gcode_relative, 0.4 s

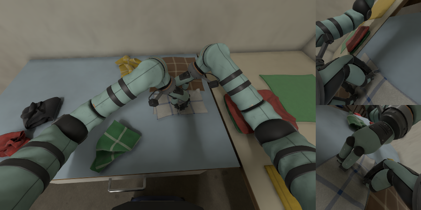R 585 -84 139, 0 2 -100, -3 100 2, 0, tips 13 38 101, 16 50 104, 3 50 104. L 514 -84 140, 0 -1 -100, -2 100 -1, 0, tips 12 -37 102, 16 -48 105, 3 -47 104. Base. Head 0 38. Camera 227 -1 566, 58 0 -82, 0 -100 0

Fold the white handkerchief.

T1 G91 G1 X0.1 Y0.4 Z16.8 A-0.5 B0.2 C0.5 S0.0
T2 G91 G1 X-0.4 Y-1.4 Z17.1 A0.0 B0.1 C0.5 S0.0
T2 M100 (index) -0.3 1.6 -0.8
